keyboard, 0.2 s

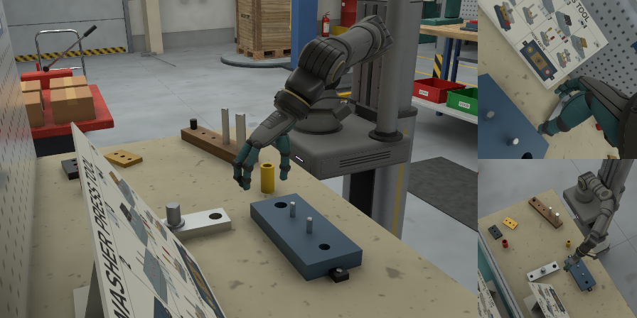R 33 324 695, -8 100 -2, -87 -8 -49, 65, tips 12 1 105, 20 78 105, 5 79 105. Base. Camera 442, -1 38 92, 100 3 0

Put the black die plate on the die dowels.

> a41 r7 w21 z3
